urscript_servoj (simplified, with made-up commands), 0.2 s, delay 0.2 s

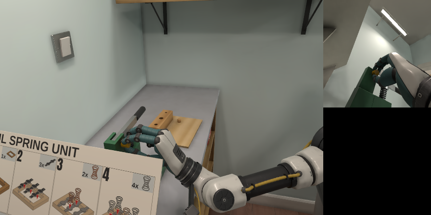R joints 33 0 52 30 52 -38, 685 -321 190, 87 -49 1, -1 1 100, 11, tips 14 34 123, 23 60 124, 6 61 124, -10 43 56, -22 42 51. Torso joints 375. Base. Camera 704 192 518, -18 -89 -42, -98 22 -4
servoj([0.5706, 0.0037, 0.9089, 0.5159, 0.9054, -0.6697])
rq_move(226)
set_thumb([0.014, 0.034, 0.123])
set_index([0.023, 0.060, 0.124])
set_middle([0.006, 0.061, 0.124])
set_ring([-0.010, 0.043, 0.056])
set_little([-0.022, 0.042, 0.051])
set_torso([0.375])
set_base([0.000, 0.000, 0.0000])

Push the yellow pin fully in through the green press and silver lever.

servoj([0.5993, 0.0095, 0.8573, 0.5102, 0.9225, -0.6518])
rq_move(254)
set_thumb([0.015, 0.043, 0.121])
set_index([0.023, 0.056, 0.123])
set_middle([0.006, 0.056, 0.122])
set_little([-0.021, 0.041, 0.051])
